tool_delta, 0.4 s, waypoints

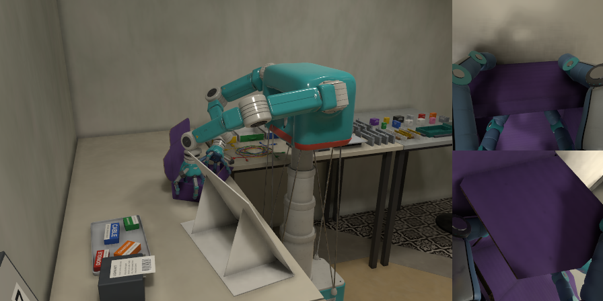R -84 675 1613, -31 54 -78, -18 -84 -51, 65, tips 0 -38 120, 94 0 110, 0 40 123, -92 0 112. L -151 679 1431, -10 99 5, -89 -7 -45, 76, tips 0 50 123, 51 0 123, 0 -39 123, -37 0 123. Base. Camera 1538, 0 34 94, 100 1 0

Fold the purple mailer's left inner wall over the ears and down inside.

R500492506500501501519t500481501i499500501m500500500r502500501 L505504511502503500501t500500500i500500500m500499500r508500500 B500500500
